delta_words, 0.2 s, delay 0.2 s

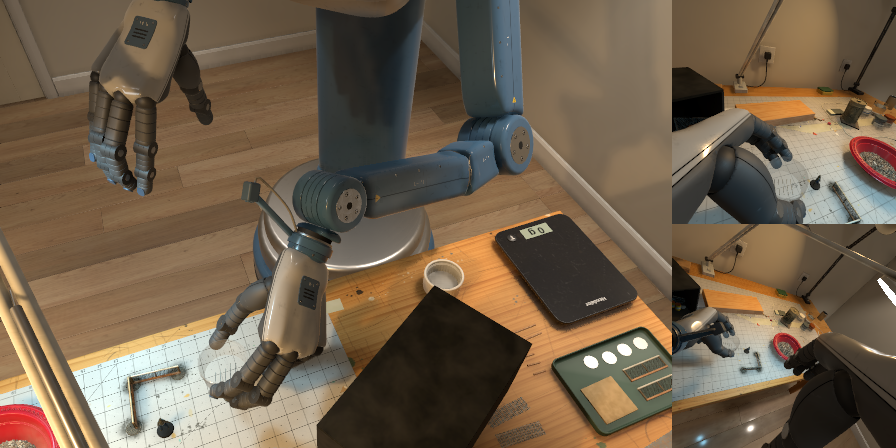R -229 517 629, 0 100 0, -40 0 -91, 136, tips 21 -15 175, 30 148 177, 6 149 178, -18 150 173, -40 147 146. L -152 717 392, -69 70 -20, -28 1 96, 60, tips 21 -25 176, 34 -106 178, 9 -107 178, -14 -59 82, -31 -59 75. Camera 814, 1 73 68, 100 -1 0

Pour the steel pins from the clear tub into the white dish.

R right 0 tipaway 0 L right 52 up 63 away 64 tipaway 1 cw 9 tipright 3 close 15t500493499i500503500m500503499r500500500l500500500
